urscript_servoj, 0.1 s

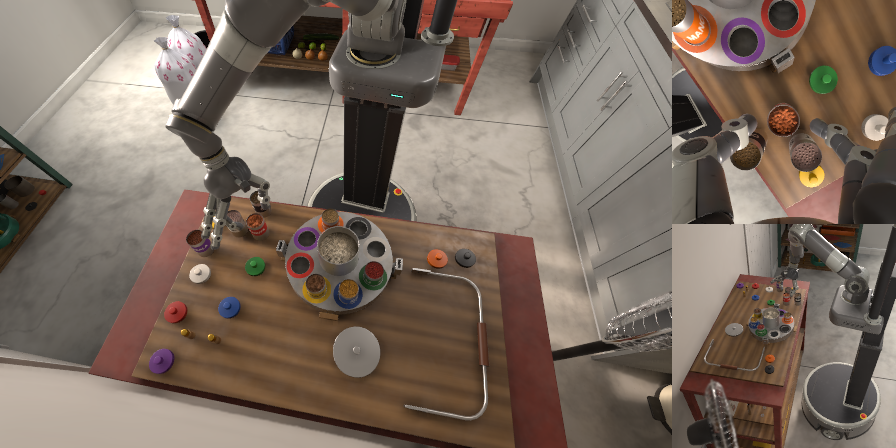R joints 0 52 -44 110 51 66 -76, 519 -216 127, 15 28 -95, 88 -47 0, 69, tips 0 -47 176, 30 124 157, 0 45 178, -30 125 157. Torso joints 887. Base. Camera 872 148 834, -48 -16 -87, -29 96 -2
servoj([0.0035, 0.9104, -0.7598, 1.9122, 0.8845, 1.1597, -1.3318])
rq_move(140)
set_thumb([0.000, -0.047, 0.176])
set_index([0.030, 0.124, 0.157])
set_middle([0.000, 0.045, 0.178])
set_ring([-0.030, 0.125, 0.157])
set_torso([0.887])
set_base([0.000, 0.000, 0.0000])

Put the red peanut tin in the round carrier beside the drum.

servoj([0.0115, 0.9276, -0.7474, 1.9074, 0.9046, 1.1480, -1.3396])
rq_move(148)
set_thumb([0.000, -0.043, 0.176])
set_index([0.030, 0.124, 0.158])
set_middle([0.000, 0.041, 0.178])
set_base([0.000, 0.000, -0.0003])
